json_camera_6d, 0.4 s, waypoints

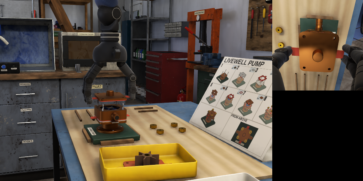R -85 17 1048, 0 99 17, -95 5 -31, 125, tips 0 -75 177, 15 72 179, -15 74 179. Base. Camera 331, 1 -99 -16
{"arm": {"position": [-0.085, 0.017, 1.048], "rotation": [0.313, 0.158, -0.937, -0.950, 0.049, -0.309], "gripper": 0.125, "thumb": [0.000, -0.075, 0.177], "index": [0.015, 0.072, 0.179], "middle": [-0.015, 0.074, 0.179]}, "base": [0.000, 0.000, 0.000]}

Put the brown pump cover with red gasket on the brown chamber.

{"arm": {"position": [-0.085, 0.019, 1.048], "rotation": [0.316, 0.158, -0.936, -0.949, 0.048, -0.312], "gripper": 0.111, "thumb": [0.000, -0.064, 0.179], "index": [0.015, 0.065, 0.180], "middle": [-0.015, 0.064, 0.180]}, "base": [0.000, 0.000, 0.000]}
